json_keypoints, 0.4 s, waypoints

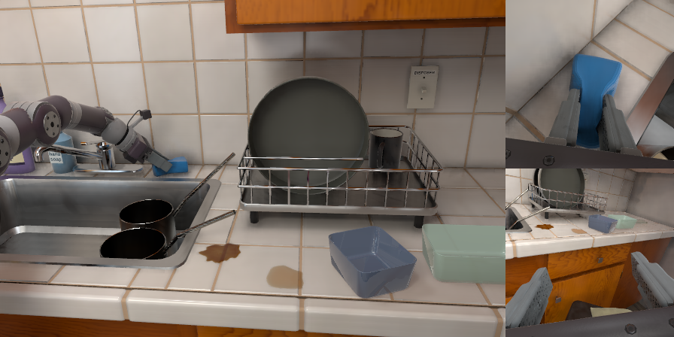R 332 -20 108, 58 81 -7, 77 -53 35, 94. L 204 866 31, 59 41 -69, 51 -86 -7, 26. Camera 613 -252 472, -12 92 -37, 99 12 -3
{"right": {"points": [261.7, -116.6, 116.6, 287.8, 10.4, 87.9, 375.8, -49.6, 128.3]}, "left": {"points": [132.2, 816.8, 113.6, 215.1, 846.8, 29.1, 191.9, 885.8, 32.4]}}

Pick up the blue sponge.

{"right": {"points": [261.8, -116.0, 116.5, 287.9, 11.1, 87.8, 375.9, -49.0, 128.3]}, "left": {"points": [135.4, 805.4, 149.8, 217.0, 836.7, 65.1, 195.9, 872.1, 68.0]}}
